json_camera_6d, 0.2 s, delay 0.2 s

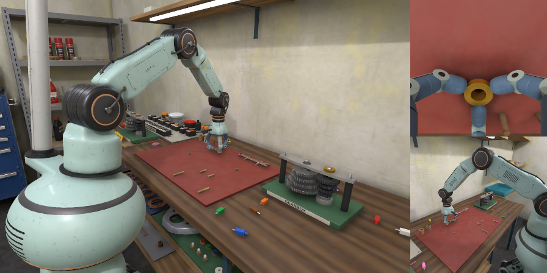R 62 69 1207, 0 95 30, -13 -30 94, 30, tips 0 -23 133, 20 11 133, -20 11 133. Base. Camera 1246, 1 -95 -30
{"arm": {"position": [0.062, 0.069, 1.207], "rotation": [-0.991, 0.037, -0.128, -0.134, -0.299, 0.945], "gripper": 0.030, "thumb": [0.000, -0.023, 0.133], "index": [0.020, 0.011, 0.133], "middle": [-0.020, 0.011, 0.133]}, "base": [0.000, 0.000, 0.000]}

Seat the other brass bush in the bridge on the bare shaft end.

{"arm": {"position": [0.062, 0.070, 1.207], "rotation": [-0.991, 0.037, -0.128, -0.133, -0.299, 0.945], "gripper": 0.012, "thumb": [0.000, -0.017, 0.129], "index": [0.009, 0.005, 0.126], "middle": [-0.009, 0.005, 0.127]}, "base": [0.000, 0.000, 0.000]}
